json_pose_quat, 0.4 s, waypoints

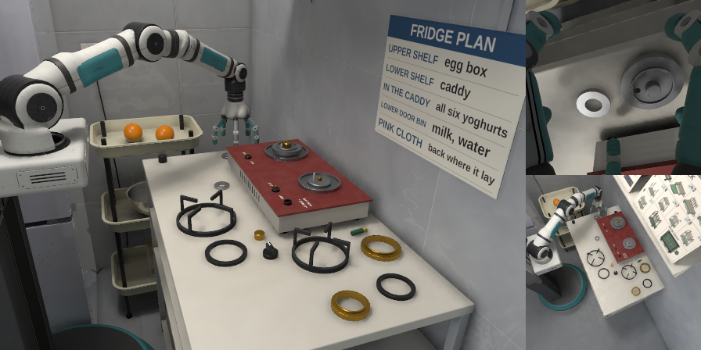R 671 390 55, 0 0 -100, 35 -94 0, 146, tips 0 -81 147, 75 -24 146, 48 66 146, -47 65 146, -77 -25 147. Base. Camera 242 -1101 626, 31 85 -42, 94 -33 2
{"arm": {"position": [0.671, 0.390, 0.055], "rotation": [0.000, -0.984, -0.176, -0.001], "gripper": 0.146, "thumb": [0.000, -0.081, 0.147], "index": [0.075, -0.024, 0.146], "middle": [0.048, 0.066, 0.146], "ring": [-0.047, 0.065, 0.146], "little": [-0.077, -0.025, 0.147]}, "base": [0.000, 0.000, 0.000]}

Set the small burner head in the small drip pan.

{"arm": {"position": [0.691, 0.379, 0.060], "rotation": [0.000, -0.995, -0.102, 0.000], "gripper": 0.117, "thumb": [0.000, -0.069, 0.147], "index": [0.059, -0.020, 0.146], "middle": [0.038, 0.053, 0.146], "ring": [-0.037, 0.051, 0.146], "little": [-0.060, -0.019, 0.146]}}
